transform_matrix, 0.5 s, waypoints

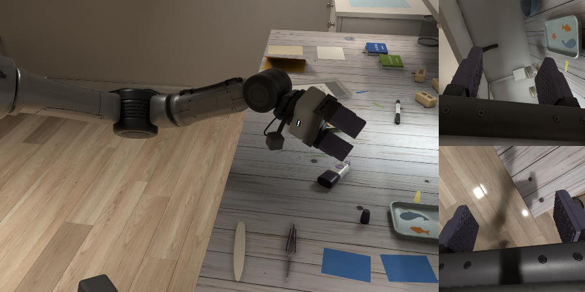R 573 -45 183, 8 59 -81, 99 -10 2, 94. L 678 512 188, 94 -13 -30, -24 36 -90, 66. Base. Camera 786 -186 603, -39 75 -54, 89 45 -1
right matrix: 0.071 0.994 0.078 0.573 0.804 -0.104 0.585 -0.045 0.590 0.021 -0.807 0.183; gripper: 0.094
left matrix: -0.226 -0.238 0.945 0.678 -0.925 0.355 -0.132 0.512 -0.304 -0.904 -0.300 0.188; gripper: 0.066
base: 0.000 0.000 0.000

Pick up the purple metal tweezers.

right matrix: 0.071 0.994 0.078 0.574 0.804 -0.104 0.585 -0.045 0.590 0.022 -0.807 0.183
left matrix: -0.285 -0.468 0.837 0.681 -0.959 0.132 -0.252 0.485 0.008 -0.874 -0.486 0.154
